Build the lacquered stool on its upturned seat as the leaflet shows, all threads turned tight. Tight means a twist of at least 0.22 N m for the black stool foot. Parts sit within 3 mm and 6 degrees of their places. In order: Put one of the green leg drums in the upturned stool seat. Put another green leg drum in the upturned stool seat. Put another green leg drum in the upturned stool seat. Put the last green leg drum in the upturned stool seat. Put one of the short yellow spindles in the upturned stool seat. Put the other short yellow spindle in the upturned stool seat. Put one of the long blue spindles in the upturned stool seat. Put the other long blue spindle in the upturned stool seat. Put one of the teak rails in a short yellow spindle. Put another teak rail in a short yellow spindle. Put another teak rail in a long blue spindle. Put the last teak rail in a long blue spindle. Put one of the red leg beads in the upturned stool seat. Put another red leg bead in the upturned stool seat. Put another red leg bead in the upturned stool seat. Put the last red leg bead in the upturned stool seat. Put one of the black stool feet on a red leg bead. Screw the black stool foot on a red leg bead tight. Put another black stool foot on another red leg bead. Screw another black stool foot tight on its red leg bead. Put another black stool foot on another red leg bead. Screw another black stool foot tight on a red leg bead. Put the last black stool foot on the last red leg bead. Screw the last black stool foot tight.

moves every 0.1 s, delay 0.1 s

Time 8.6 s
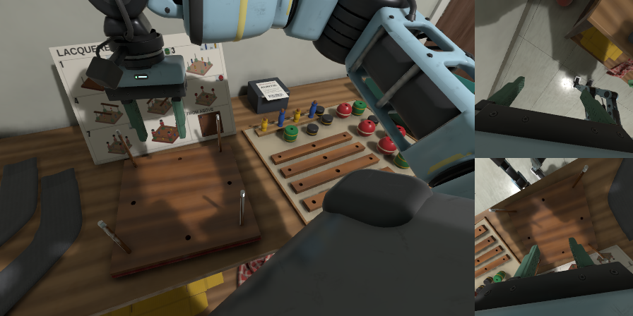C547 R467564324500599489400499491058e543521336 L364574190500600500579500562110e394551127 E461547

R514504509497512500500 L503511480e514512487
R518505512497516500500 L504511478e517511484
R521506513497518500500 L505510481e514508488
R521505513497518500500 L503506487e510504491
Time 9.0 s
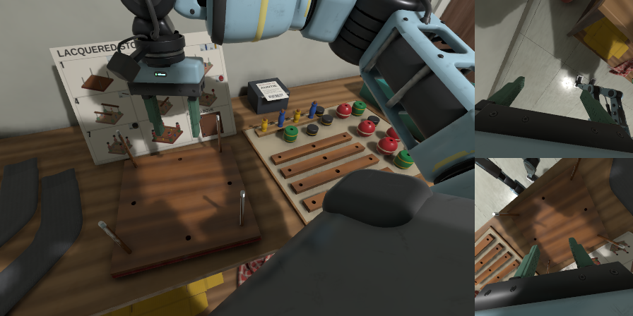C547 R474566328498599486401500511058e550522337 L365578181500600500579500562110e400555122 E461547

R520505514496518501500 L501503494e504501497
R519505514496518501500 Le500501501
R520505514497518501500
R520505514497518501500
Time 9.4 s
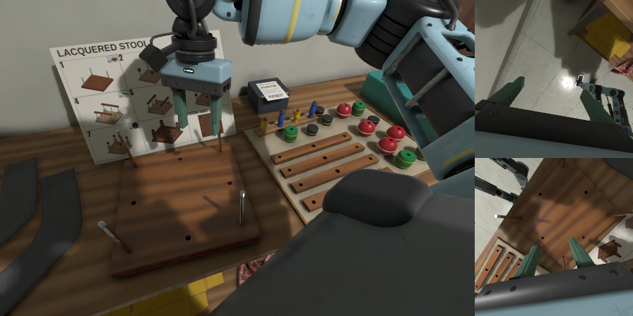C547 R483568334492598481407500538058e562525338 L366579179500600500579500562110e402557119 E461547

R520505513497518502500
R520505514497518502500
R519505514497518502500
R519506514497517502500
